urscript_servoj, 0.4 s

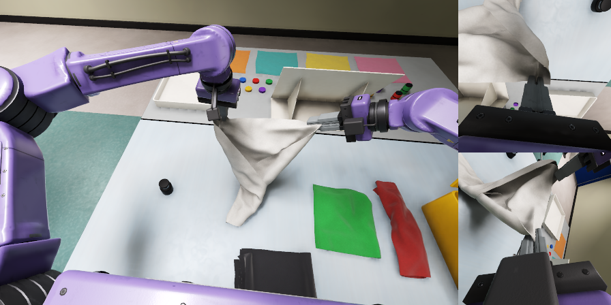R joints 123 74 57 115 -30 -47 -116, 510 -175 299, 31 77 -56, 39 43 82, 6. L joints 109 30 82 96 -53 -100 88, 534 67 285, 22 -4 -97, 15 99 0, 3. Torso joints 718. Base. Head 6 54. Camera 123 7 684, 58 6 -81, 10 -100 0
servoj([2.1451, 1.2948, 1.0026, 2.0082, -0.5303, -0.8271, -2.0305]) # right
rq_move(239) # right
servoj([1.9074, 0.5265, 1.4384, 1.6819, -0.9272, -1.7473, 1.5340]) # left
rq_move(248) # left
set_torso([0.718])
set_base([0.000, 0.000, 0.0000])
set_head([0.0997, 0.9502])

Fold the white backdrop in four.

servoj([2.1233, 1.1223, 1.0854, 1.8015, -0.3831, -0.8785, -2.0828]) # right
rq_move(255) # right
servoj([1.9740, 0.5238, 1.4592, 1.5465, -0.8847, -1.8217, 1.5174]) # left
rq_move(243) # left
set_base([0.000, 0.000, -0.0001])
set_head([0.0997, 0.9512])
